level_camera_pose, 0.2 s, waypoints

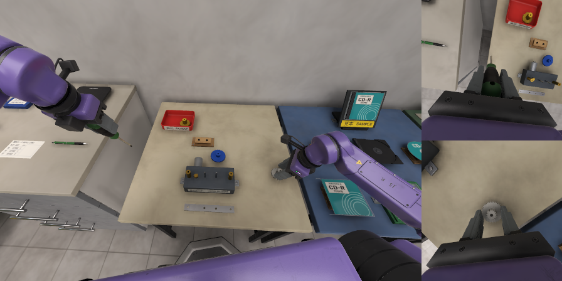R 266 543 276, -25 95 15, 53 0 85, 40. L -292 321 296, 2 95 31, 100 0 -5, 35. Base. Head -8 52. Camera 575, 0 79 62, 100 0 0
R567636319475595515553500585040 L427580324502595531600500495035 B500500500 E500500

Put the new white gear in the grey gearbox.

R567636319474595516553500585040 L427580324502595531600500495025
